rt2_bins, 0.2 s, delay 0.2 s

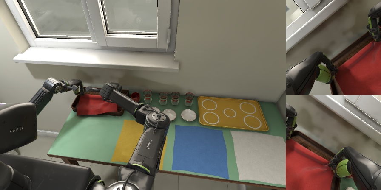R 635 39 85, 15 14 -98, 99 7 16, 0, tips 12 46 120, 22 44 123, 6 58 123, -10 43 56, -22 41 51. L 633 232 85, 14 -8 -99, -99 8 -15, 0, tips 14 -41 122, 23 -44 123, 5 -50 122, -10 -43 56, -22 -42 51. Base. Camera -33 -301 819, 68 16 -71, 18 -98 -5

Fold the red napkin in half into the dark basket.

0 136 128 120 128 128 128 255 128 128 128 128 128 128 128 128 128 128 128 128 128 128 128 136 128 120 128 128 128 255 128 128 128 128 128 128 128 128 128 128 128 128 128 128 128 128 128 128
